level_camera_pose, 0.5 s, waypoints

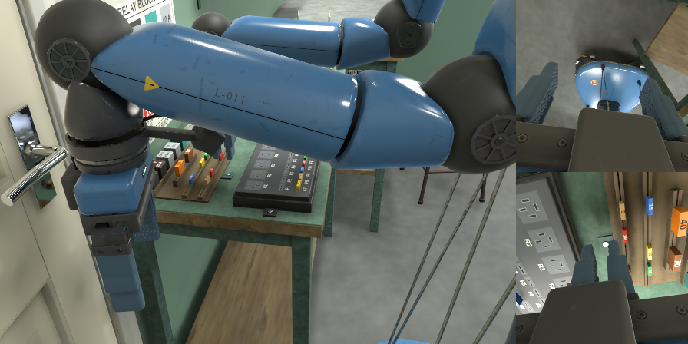R -85 412 785, 1 100 0, -98 1 21, 16. L -139 315 359, 0 100 0, -5 0 100, 94. Base. Camera 1303, -2 51 86, 100 4 0
R479603446501600500402501521016 L465579340500600500495500600094 B500500500

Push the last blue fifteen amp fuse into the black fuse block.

R462612442500600500402500521016
